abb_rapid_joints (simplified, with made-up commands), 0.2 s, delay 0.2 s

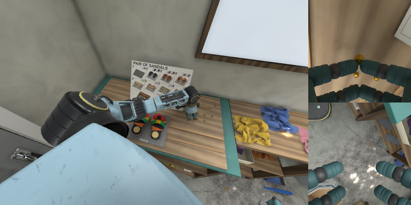R joints -15 73 -18 129 48 -68 46, 342 -313 960, 18 0 -98, 98 -1 18, 38, tips 19 -27 111, 19 27 111, -19 27 111, -19 -26 111. L joints 31 18 -35 74 35 -80 -110, 547 155 914, 16 -14 -98, 71 71 1, 1, tips 19 8 108, 19 -10 108, -19 -6 108, -19 6 107. Torso joints 872. Base. Head 46 53. Camera 106 51 1564, 42 43 -80, 71 -70 0
T_ROB_R: MoveAbsJ [-15.4,73.1,-17.8,128.6,47.6,-68.4,46.2], v10, fine, tool0;
T_ROB_R: g_MoveTo 37.6;
T_ROB_R: Set_thumb [18.7,-26.9,111.2];
T_ROB_R: Set_index [18.6,26.9,111.2];
T_ROB_R: Set_middle [-18.6,26.7,111.3];
T_ROB_R: Set_ring [-18.6,-26.4,110.7];
T_ROB_L: MoveAbsJ [31.2,18.3,-35.0,73.6,34.6,-79.5,-109.5], v10, fine, tool0;
T_ROB_L: g_MoveTo 1.3;
T_ROB_L: Set_thumb [18.6,7.9,108.4];
T_ROB_L: Set_index [18.6,-9.6,108.5];
T_ROB_L: Set_middle [-18.6,-5.5,107.6];
T_ROB_L: Set_ring [-18.6,5.7,107.5];
Set_torso [871.8];
Set_base [0.0,0.0,0.0];
Set_head [45.6,53.1];

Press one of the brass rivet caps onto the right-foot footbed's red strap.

T_ROB_R: MoveAbsJ [-15.3,73.0,-17.9,128.6,47.6,-68.5,46.2], v10, fine, tool0;
T_ROB_R: Set_thumb [18.7,-26.3,111.0];
T_ROB_R: Set_index [18.6,27.7,111.7];
T_ROB_R: Set_middle [-18.6,26.7,111.1];
T_ROB_R: Set_ring [-18.6,-26.4,110.8];
T_ROB_L: MoveAbsJ [11.9,34.5,-26.9,100.5,39.8,-82.9,-108.3], v600, fine, tool0;
T_ROB_L: g_MoveTo 0.0;
T_ROB_L: Set_thumb [18.5,1.9,104.4];
T_ROB_L: Set_index [18.6,0.4,101.5];
T_ROB_L: Set_middle [-18.6,2.5,101.6];
T_ROB_L: Set_ring [-18.6,-2.3,101.5];
Set_base [-0.1,0.1,0.0];
